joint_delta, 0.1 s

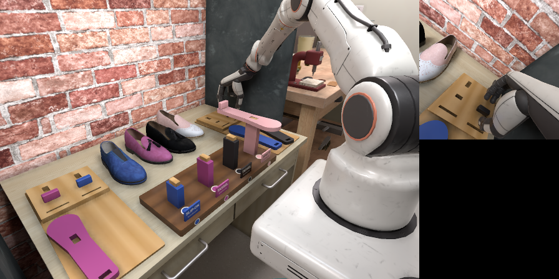R joints 41 56 66 31 42 -82, 709 -424 67, 0 1 -100, 100 1 0, 48, tips 22 31 176, 34 101 178, 9 101 178, -14 57 94, -30 55 85. Torso joints 508. Base. Camera 28 453 495, 60 -64 -48, -73 -68 0

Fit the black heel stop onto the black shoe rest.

R500519492512493487493t500504500i500495500m500495500r500500500l500500500 B500500500
